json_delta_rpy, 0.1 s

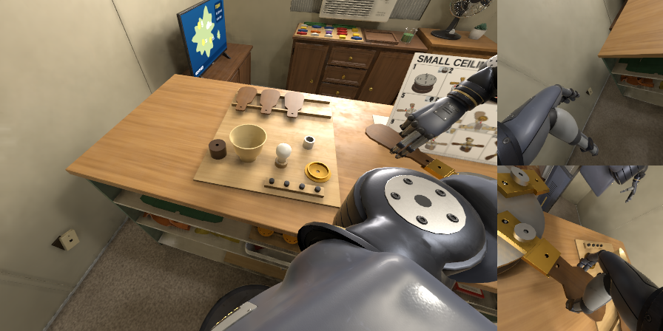R 119 -634 122, 20 -4 -98, 14 99 -1, 68, tips 15 5 125, 24 87 125, 6 89 125, -10 43 56, -22 42 51. L 380 331 222, 0 0 -100, -100 0 0, 96, tips 15 12 123, 21 -106 124, 4 -106 125, -13 -107 122, -28 -104 102. Base. Head -40 50. Camera 109 -49 503, 49 -41 -77, -64 -77 0

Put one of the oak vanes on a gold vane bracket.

{"right": {"position": {"x": -6.5, "y": 1.0, "z": 0.0}, "grip": 0.56}}
